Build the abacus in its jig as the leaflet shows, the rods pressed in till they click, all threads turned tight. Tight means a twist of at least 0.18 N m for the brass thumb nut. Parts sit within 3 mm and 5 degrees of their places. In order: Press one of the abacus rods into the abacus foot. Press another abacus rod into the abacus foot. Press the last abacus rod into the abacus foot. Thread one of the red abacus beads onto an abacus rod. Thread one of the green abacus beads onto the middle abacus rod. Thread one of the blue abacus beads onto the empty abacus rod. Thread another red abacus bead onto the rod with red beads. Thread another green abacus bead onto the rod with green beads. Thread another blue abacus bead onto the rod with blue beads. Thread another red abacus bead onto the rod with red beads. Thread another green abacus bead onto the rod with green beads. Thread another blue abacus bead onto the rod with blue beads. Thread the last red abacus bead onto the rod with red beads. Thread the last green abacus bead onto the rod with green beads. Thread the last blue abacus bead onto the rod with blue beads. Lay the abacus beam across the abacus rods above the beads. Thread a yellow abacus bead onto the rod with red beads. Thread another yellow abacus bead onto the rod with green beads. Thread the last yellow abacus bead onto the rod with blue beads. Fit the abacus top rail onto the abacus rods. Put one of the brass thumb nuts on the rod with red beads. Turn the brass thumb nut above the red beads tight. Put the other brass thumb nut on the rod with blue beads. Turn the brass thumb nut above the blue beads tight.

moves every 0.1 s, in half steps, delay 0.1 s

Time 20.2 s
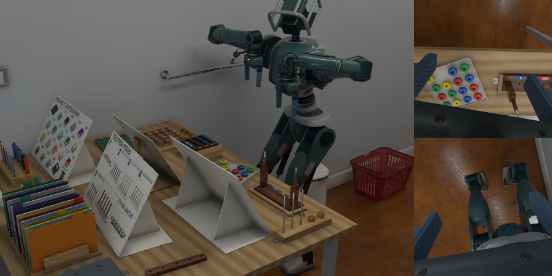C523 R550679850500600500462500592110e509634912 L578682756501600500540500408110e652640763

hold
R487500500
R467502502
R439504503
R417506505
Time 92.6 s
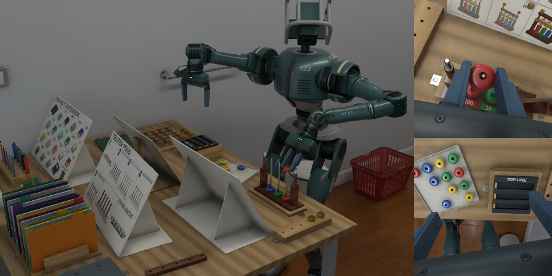C523 R484675764500600500424500565110e490641836 L571712680447571453434500575030e673660715

L499576498
L497576499
L500572500
L499564498499498503500
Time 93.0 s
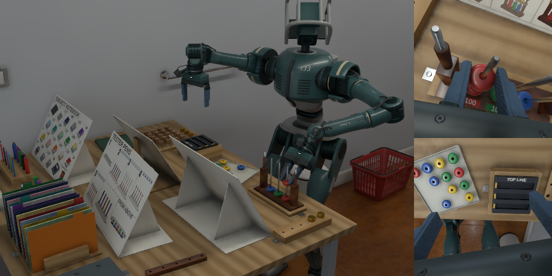C523 R484675764500600500424500565110e490641836 L571729680447571453434500575030e671667715

L499552498
L500538500500500500510
L500522500500500500505
hold
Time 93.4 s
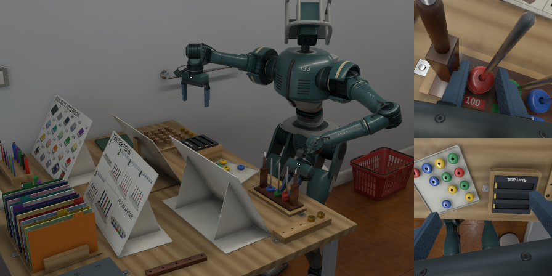C523 R484675764500600500424500566110e490641836 L570738681447570453434500575036e669671715

hold
hold
hold
L516490515
L531478533
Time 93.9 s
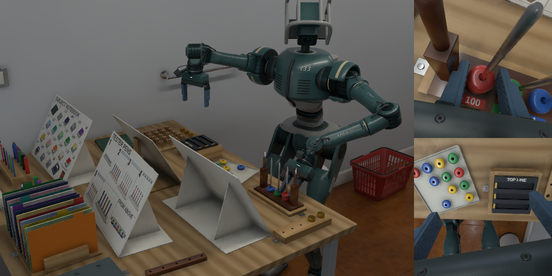C523 R484675764500600500424500566110e490641836 L571737681447570453434500575035e670670715

L531464557499504498500
L515456577499506498500e531476508
L489454591502510499500e504482501
L463456597502512499505
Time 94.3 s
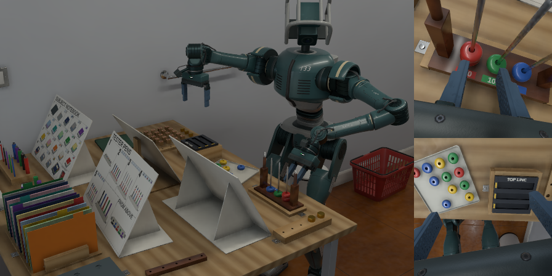C523 R484675764500600500424500565110e490641836 L575730694446570454436500577035e676668717

L443462595500514500500
L434470592500514500500
L425480585500512500500
L414490580500512500500
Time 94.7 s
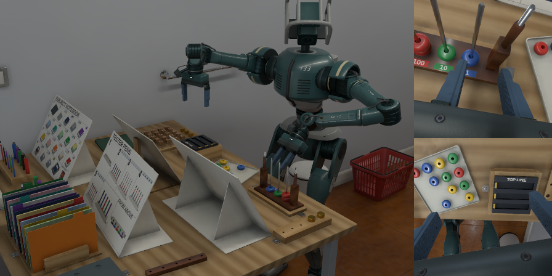C523 R484675764500600500424500566110e490641836 L564723713442570460443500582040e668667714

L409500572500512500500
L405508567500512500500e386512497
L403518561502510499500e385514506
L402526557500510500500e388520515
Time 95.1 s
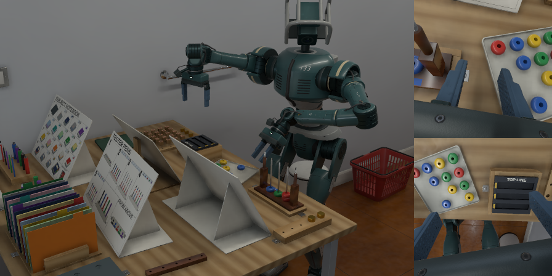C523 R484675764500600500424500565110e490641836 L544723727439571465450500587040e646670712

L401536551500510500500e396528523
L404542546500512500500e408526527
L404546541500512500500
L407546538501510502500
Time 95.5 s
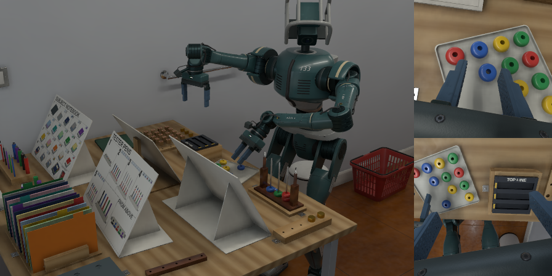C523 R484675764500600500424500566110e490641836 L521732739436571470458500591040e619676718

L422538533501508502500
L443530525500506500500
L468516512
hold
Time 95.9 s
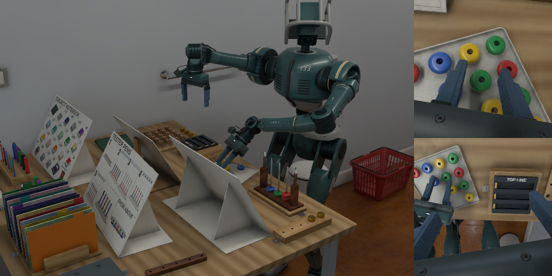C523 R484675764500600500424500566110e490641836 L509738744435571473461500592040e608680724

hold
hold
hold
L500514500
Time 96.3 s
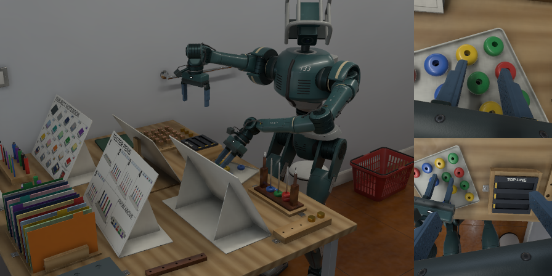C523 R484675764500600500424500565110e490641836 L509738744435571473461500592040e608680724

L502526499
L503530501
L500524500501500502500
L500524500
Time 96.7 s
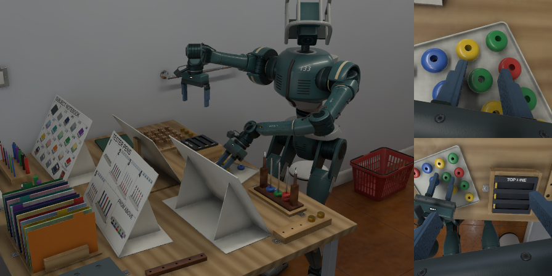C523 R484675764500600500424500565110e490641836 L509743744435571473462500592040e609682725

L500524500
L500514500
L500506500
hold
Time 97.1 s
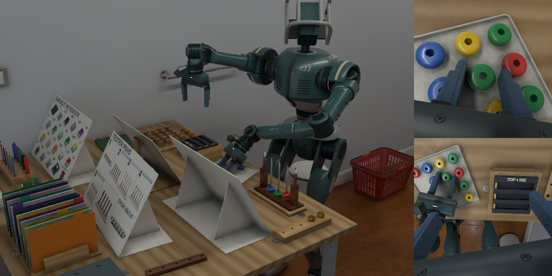C523 R484675764500600500424500566110e490641836 L509747744434570473462499592040e609685726

L500500500500500500485
hold
hold
hold
hold
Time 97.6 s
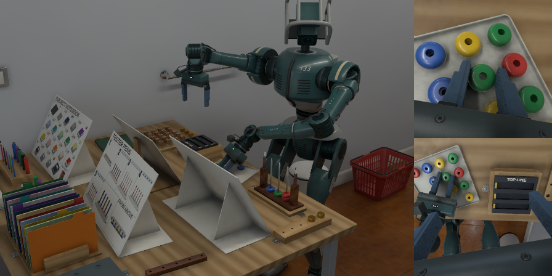C523 R484675764500600500424500566110e490641836 L509747744434570473462499592030e609685726

hold
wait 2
L502476499
L504450494
L515426476500498500500
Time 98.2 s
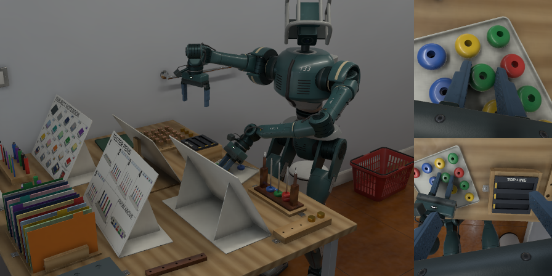C523 R484675764500600500424500566110e490641836 L509744744434570473462499592030e609684725

L526418454500496500500
L538420435499494498500
L543426425500494500500
L548430421500494500500
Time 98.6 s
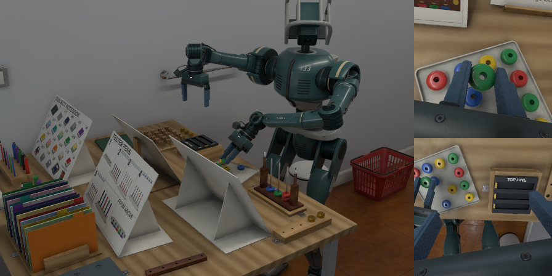C523 R484675764500600500424500565110e490641836 L515727734435571471459500591030e615674719

L552436419500494500500
L558440419500492500500
L563446417500492500500
L569452420500492500500
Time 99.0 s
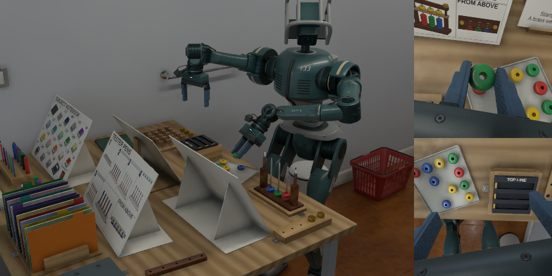C523 R484675764500600500424500565110e490641836 L527714717437570468454499589030e630665713

L576458421500492500500
L585468429499492498500
L592474430499490498500
L595484440500490500500
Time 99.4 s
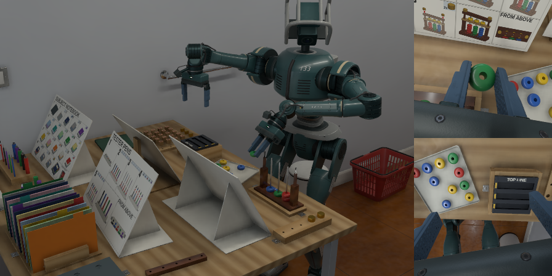C523 R484675764500600500424500565110e490641836 L543706701439571464449500586030e648660711

L596490448500492500500
L583496459500492500500
L563496469
L534500483
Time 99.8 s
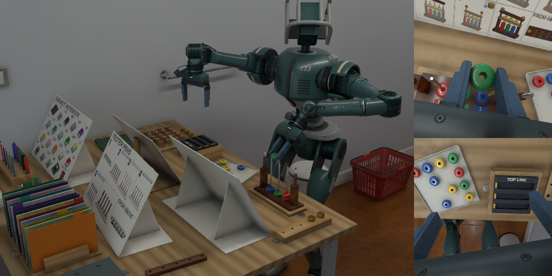C523 R484675764500600500424500565110e490641836 L561704691441570460444499583030e667659714

L512500493
hold
hold
L498510501500498500500e497496499
L497520499
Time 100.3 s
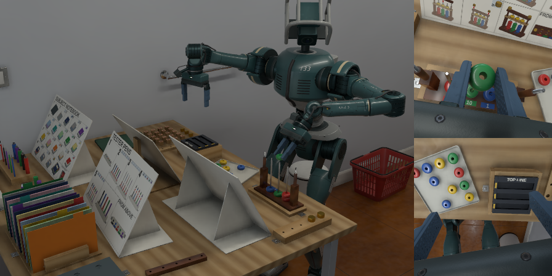C523 R484675764500600500424500566110e490641836 L564704690441570460444500583030e671659715

L497524499
L498524501
L500526500
L500532500
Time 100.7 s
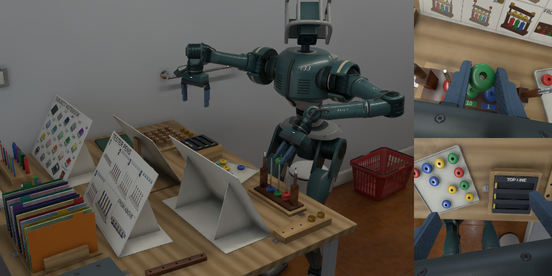C523 R484675764500600500424500565110e490641836 L564709690442570460443500582030e670660714

L500548500
L500564500
L500574500
L500578500
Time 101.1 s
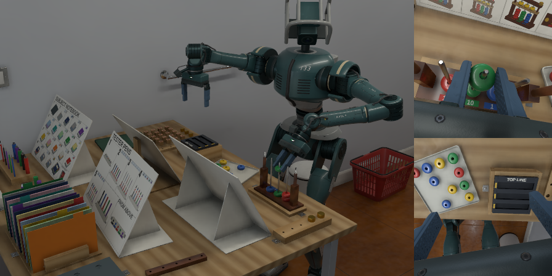C523 R484675764500600500424500566110e490641836 L564720690442571460443500582030e669665714

L499574498
L499568498
L499554498500498500500
L499540498500498500510
